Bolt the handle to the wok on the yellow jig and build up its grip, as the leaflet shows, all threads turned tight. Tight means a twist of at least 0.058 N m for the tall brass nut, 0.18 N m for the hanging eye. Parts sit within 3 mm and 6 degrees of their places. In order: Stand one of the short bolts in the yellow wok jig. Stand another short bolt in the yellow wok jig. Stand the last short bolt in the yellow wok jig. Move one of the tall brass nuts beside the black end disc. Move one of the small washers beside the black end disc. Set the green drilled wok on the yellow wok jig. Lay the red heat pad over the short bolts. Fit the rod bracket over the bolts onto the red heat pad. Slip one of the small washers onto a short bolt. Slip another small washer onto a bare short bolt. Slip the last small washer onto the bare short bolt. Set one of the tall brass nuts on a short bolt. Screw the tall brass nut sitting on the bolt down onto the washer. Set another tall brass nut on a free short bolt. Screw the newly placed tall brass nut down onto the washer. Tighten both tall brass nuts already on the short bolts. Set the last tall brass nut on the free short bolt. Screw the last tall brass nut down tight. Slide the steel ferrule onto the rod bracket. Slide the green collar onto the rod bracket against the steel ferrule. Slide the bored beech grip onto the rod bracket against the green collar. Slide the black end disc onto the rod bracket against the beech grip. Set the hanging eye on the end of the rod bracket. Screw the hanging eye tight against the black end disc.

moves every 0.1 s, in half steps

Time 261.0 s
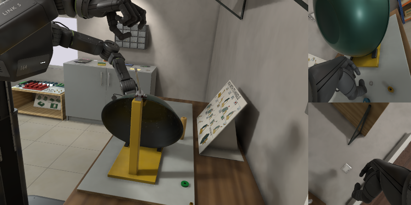C519 R488510395563577490576436488010t514523590i514556592m505536562r491534555l482533550e392533363 L484624500502600497441504581006t515474591i515447592m505464562r492466555l482467550e437546578

L495534503
L498516501
hold
hold
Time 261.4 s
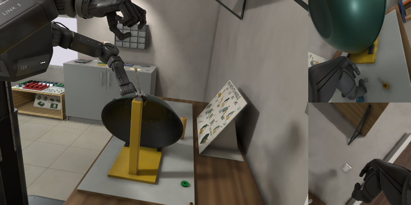C519 R488510395563577490576436488010t514523590i514556592m505536562r491534555l482533550e392533363 L484629501502600497440504580006t515474591i515447592m505464562r492466555l482467550e437549577

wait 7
L497498499
hold
hold
L499512498
L498524497499502498500
L498532497
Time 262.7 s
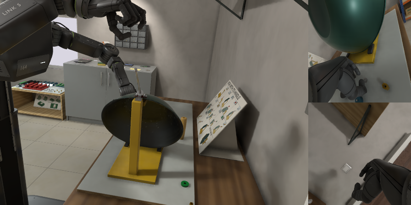C519 R488510395563577490576436488010t514523590i514556592m505536562r491534555l482533550e392533363 L484630500502600497440504580006t515474591i515447592m505464562r492466555l482467550e437550576

L497528499
L497518502
hold
L498502501
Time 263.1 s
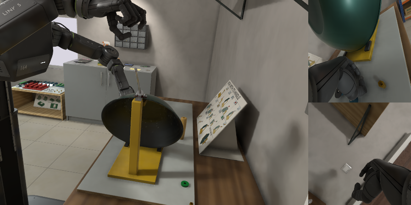C519 R488510395563577490576436488010t514523590i514556592m505536562r491534555l482533550e392533363 L484635500503600496441505581006t515474591i515447592m505464562r492466555l482467550e437552575

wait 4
Lt500500499
hold
hold
hold
L497500499
hold
hold
hold
Li500501500
hold
hold
L497500502t500496501i501505500
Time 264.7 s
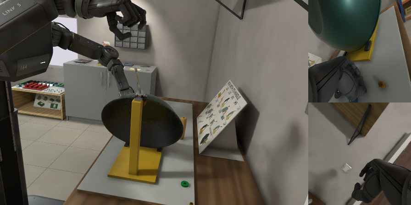C519 R488510395563577490576436488010t514523590i514556592m505536562r491534555l482533550e392533363 L484635500503600496441505581005t515473590i515447592m505464562r492466555l482467550e437553575

hold
Li501505500
Lt500497500i500505500
Lt500500499i500503499
